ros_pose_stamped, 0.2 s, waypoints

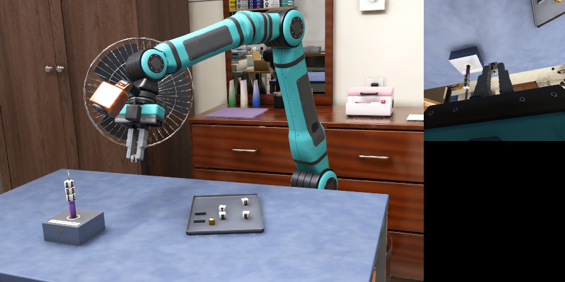R 630 -571 174, 40 -16 -90, 39 92 1, 15. Base. Camera 1814 -417 470, -97 3 -22, 4 100 -5
pose: {position: {x: 0.6298, y: -0.5707, z: 0.1740}, orientation: {x: 0.195, y: 0.956, z: -0.039, w: 0.216}}
gripper: {position: 0.0151}
base: {forward: 0.0000, left: 0.0000, turn_left: 0.000}

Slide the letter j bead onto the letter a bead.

pose: {position: {x: 0.6547, y: -0.6338, z: 0.1933}, orientation: {x: 0.201, y: 0.954, z: -0.044, w: 0.219}}
gripper: {position: 0.0001}
base: {forward: 0.0000, left: -0.0001, turn_left: 0.000}
